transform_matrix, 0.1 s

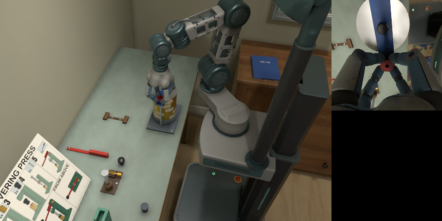R 369 6 1007, 0 0 -100, -65 76 -1, 22, tips 0 -19 157, 20 0 157, 0 22 157, -21 0 156. Base. Camera 109 864 1878, 18 -66 -73, -96 -27 0
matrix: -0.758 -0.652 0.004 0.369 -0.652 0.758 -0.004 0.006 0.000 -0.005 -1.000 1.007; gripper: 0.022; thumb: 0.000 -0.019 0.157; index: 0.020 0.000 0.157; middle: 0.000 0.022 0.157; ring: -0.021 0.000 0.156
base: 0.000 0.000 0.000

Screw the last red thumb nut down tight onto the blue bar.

matrix: -0.981 -0.195 0.001 0.368 -0.195 0.981 0.004 0.007 -0.002 0.003 -1.000 1.007; gripper: 0.007; thumb: 0.000 -0.003 0.148; index: -0.007 0.000 0.141; middle: 0.001 -0.005 0.142; ring: 0.003 0.000 0.143
